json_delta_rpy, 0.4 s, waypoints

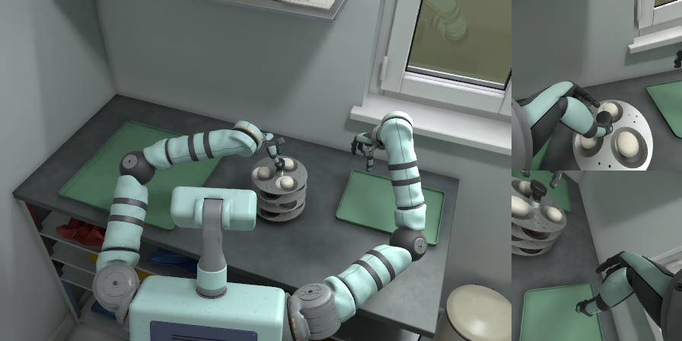R 620 -345 197, 0 0 -100, 87 50 0, 42, tips 12 2 104, 13 76 105, 5 36 62. L 592 -113 208, 6 -47 -88, -99 -13 0, 22, tips 13 -15 104, 13 -63 105, 5 -36 62. Base. Camera -476 -177 1155, 73 9 -68, 12 -99 0

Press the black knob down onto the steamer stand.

{"right": {"position": {"x": 0.0, "y": 0.0, "z": -0.6}, "rotation": {"roll": -0.1, "pitch": 0.0, "yaw": 0.0}, "thumb": {"thumb_x": 0.0, "thumb_y": 0.1, "thumb_z": 0.0}, "index": {"index_x": 0.0, "index_y": 0.2, "index_z": 0.0}, "middle": {"middle_x": 0.0, "middle_y": 0.1, "middle_z": -0.4}}, "left": {"position": {"x": 1.7, "y": 0.6, "z": -11.9}, "grip": 0.26, "index": {"index_x": 0.1, "index_y": 0.0, "index_z": 0.0}, "middle": {"middle_x": 0.0, "middle_y": 0.0, "middle_z": 0.1}}, "base": {"forward": 0.0, "left": 0.2, "turn_left": 0.0}}
